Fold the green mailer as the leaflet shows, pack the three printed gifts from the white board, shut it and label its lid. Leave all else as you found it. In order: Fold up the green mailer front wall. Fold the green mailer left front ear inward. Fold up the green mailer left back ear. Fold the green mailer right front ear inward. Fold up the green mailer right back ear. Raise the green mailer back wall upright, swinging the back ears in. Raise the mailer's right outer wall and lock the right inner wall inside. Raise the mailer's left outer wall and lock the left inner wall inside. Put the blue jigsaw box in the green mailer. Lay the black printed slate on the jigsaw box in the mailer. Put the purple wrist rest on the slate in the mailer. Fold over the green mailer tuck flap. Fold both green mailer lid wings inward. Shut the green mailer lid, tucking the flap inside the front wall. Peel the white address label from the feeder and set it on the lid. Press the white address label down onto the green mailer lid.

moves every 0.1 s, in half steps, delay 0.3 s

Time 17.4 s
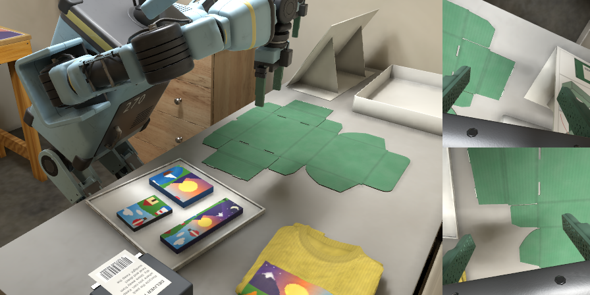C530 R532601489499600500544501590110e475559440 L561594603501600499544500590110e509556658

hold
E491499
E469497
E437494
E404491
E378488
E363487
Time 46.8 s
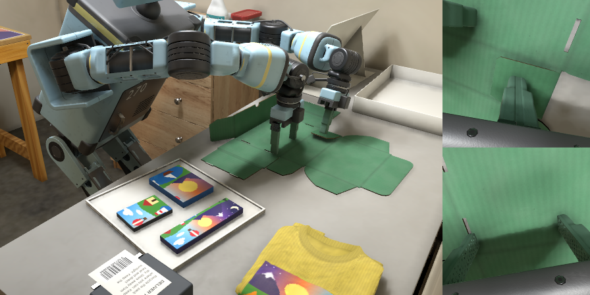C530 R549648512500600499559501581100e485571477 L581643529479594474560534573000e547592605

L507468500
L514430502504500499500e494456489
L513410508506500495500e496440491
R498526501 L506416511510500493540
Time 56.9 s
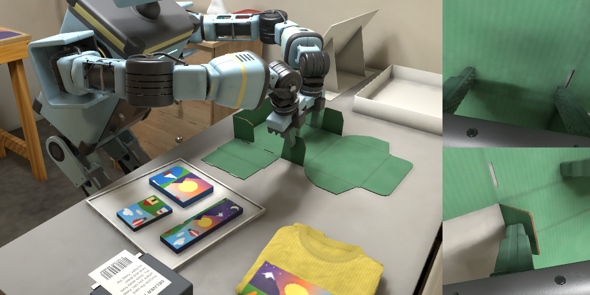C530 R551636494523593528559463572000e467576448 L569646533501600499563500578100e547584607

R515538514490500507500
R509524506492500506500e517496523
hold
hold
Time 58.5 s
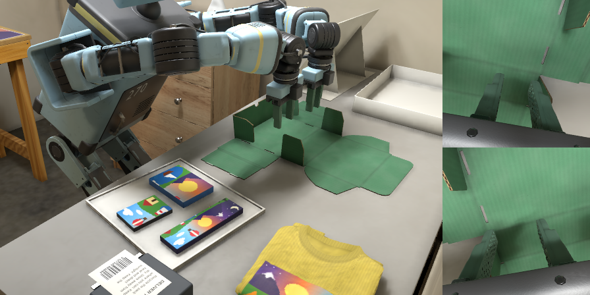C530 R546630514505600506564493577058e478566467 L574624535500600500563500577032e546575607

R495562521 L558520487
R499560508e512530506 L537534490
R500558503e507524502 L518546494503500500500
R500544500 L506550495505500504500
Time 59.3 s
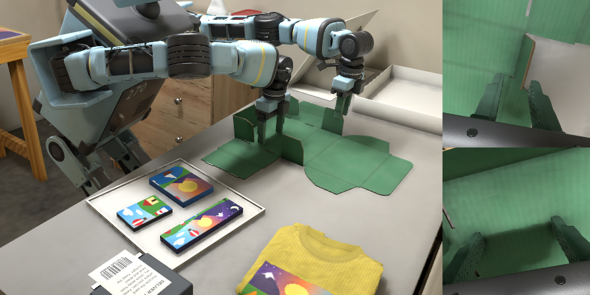C530 R541648525500600499564501577085e485572477 L594631533498600502564500577032e542582587

hold
hold
hold
hold
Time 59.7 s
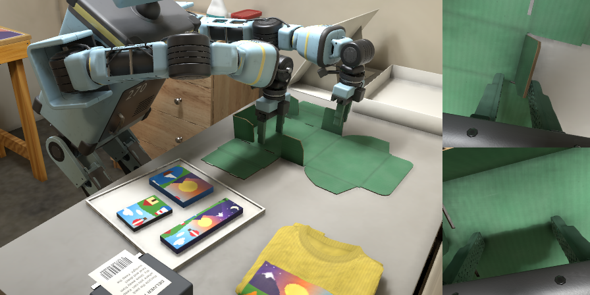C530 R541648525500600499564501577085e485572477 L594636532496600503564500577032e540585583

L506502501
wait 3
L504504499500500500468
hold
hold
L503502500
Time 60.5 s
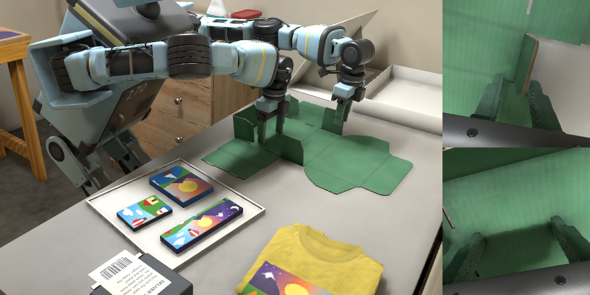C530 R541648525500600499564501577085e485572477 L594636533496600503564500577032e540585583

L496494505
L489486513499500498500e519476556
L478478521499500498500
L467474527499500498500
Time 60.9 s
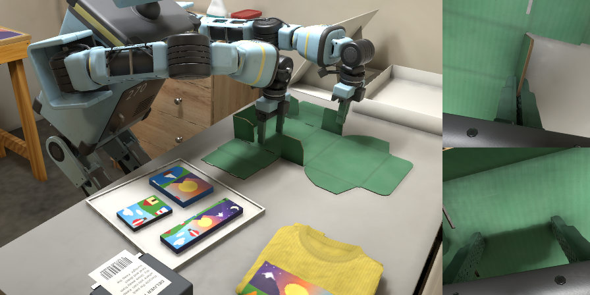C530 R541648525500600499564501577085e485572477 L594636532496600503564500577002e540585583

L460474530498502501500
L454478532498502501500
L452488533494504495500
L452498533489504488500
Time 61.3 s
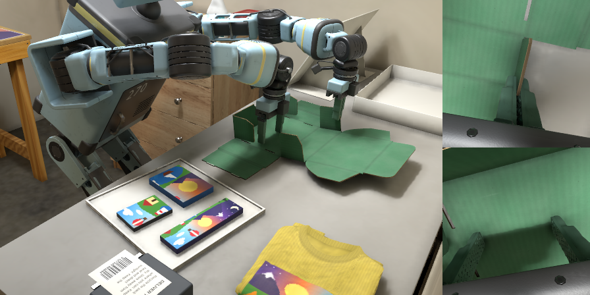C530 R541648525500600499562501578085e485572477 L592634536501600501563499578003e545581598

L452508533486504488500e499494590
L457518529488504487500
L463526525485504483500
L468532521483504480500
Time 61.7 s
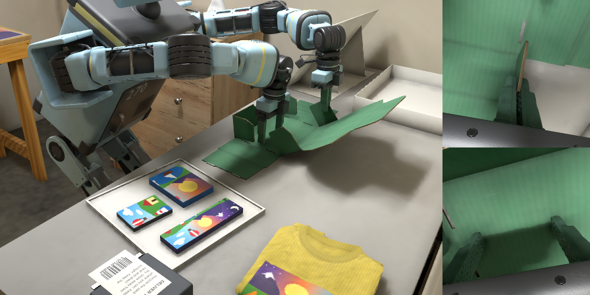C530 R541648525500600499562501578085e485572477 L583630543511599492562499579003e547578618

L475536516482504479500
L481540511483502480500
L485538506488502487500
L490536503494504492500
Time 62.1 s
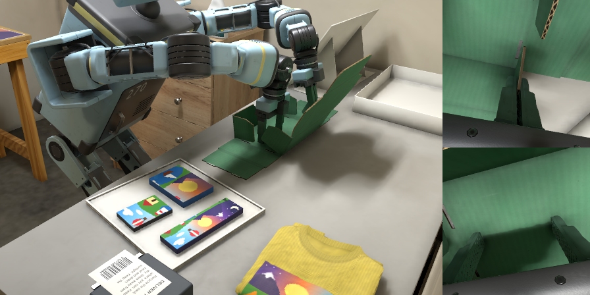C530 R541648525500600499562501578085e485572477 L576632548528593478563500578002e545579636

L494532499499504498500
hold
hold
hold
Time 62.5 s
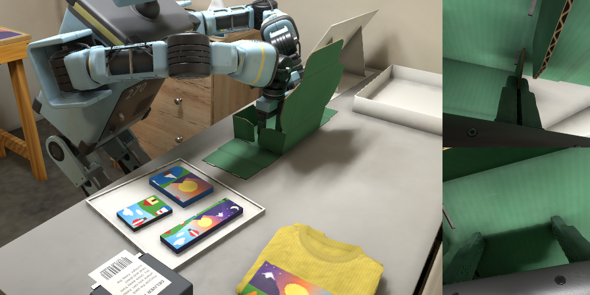C530 R541648525500600499562501578085e485572477 L574634551543584466562500578002e543583646

R502502499503502500500 L498526494506504508500e504496489
R500468500503498500500 L500524493507504510500
R498426494501498494500
R493400488496500491460e472434486
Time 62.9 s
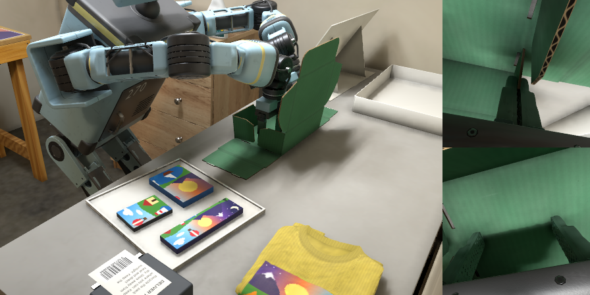C530 R541648525500600499562501578085e485572477 L573635551544583465562500578002e543583646

R481408474494500492460e466436478
R474428457496500495460e459448461
R460460432500502500460e452468438
R448486416501500502460e443486420
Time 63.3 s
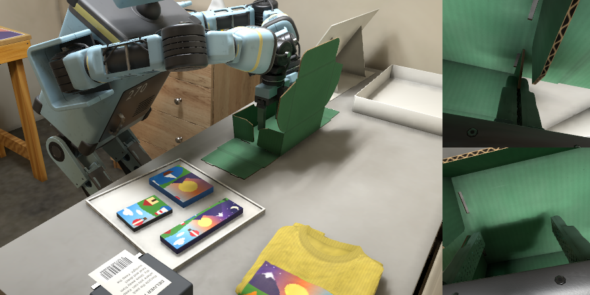C530 R540634524503600498561500579081e482564475 L574635550542584466563500578002e543582645

R442502411502500503462e439496418
R444504410e436500423
R445510412e432502428
R445520412501500504500e433512433
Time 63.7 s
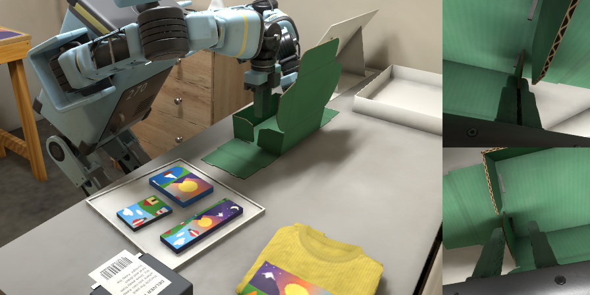C530 R531624511505600497561500579024e471556462 L574635550542584466563500578002e543582645

R448532412502500506500e434520437
R450542412
R451546417502500503500
R457546425502500503500
